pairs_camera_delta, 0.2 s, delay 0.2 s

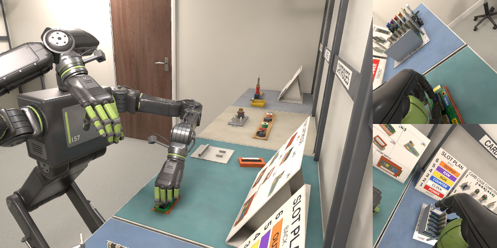R -206 17 654, -1 95 33, 84 19 -52, 96, tips 15 -12 123, 21 106 124, 4 106 125, -13 107 122, -28 104 102. L -69 250 864, -2 94 34, 35 -31 88, 6, tips 17 -31 106, 18 -60 107, 6 -43 74, -10 -40 65, -21 -39 59. Base. Camera 538, 1 -95 -33

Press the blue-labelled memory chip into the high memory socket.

R: position x=+0 y=+0 z=+0 | L: position x=+1 y=+3 z=+1 grip=-5 thumb thumb_x=+0 thumb_y=-6 thumb_z=-2 index index_x=+1 index_y=+6 index_z=-2 middle middle_x=+0 middle_y=+0 middle_z=-1 ring ring_x=+0 ring_y=+0 ring_z=+0 little little_x=+0 little_y=+0 little_z=-1 | base forward=+0 left=+0 turn_left=+0.0
